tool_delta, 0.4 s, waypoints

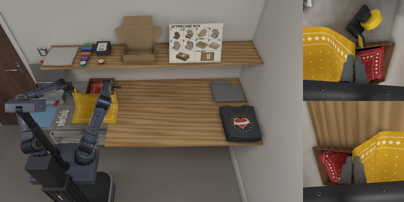R -390 1433 1381, 1 88 47, -1 47 -88, 2. L -756 1432 1386, 1 88 47, 2 -47 88, 2. Base. Camera 2449, -2 75 66, 100 3 0

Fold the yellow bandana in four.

R504533511500500500498 L501466511499500500498
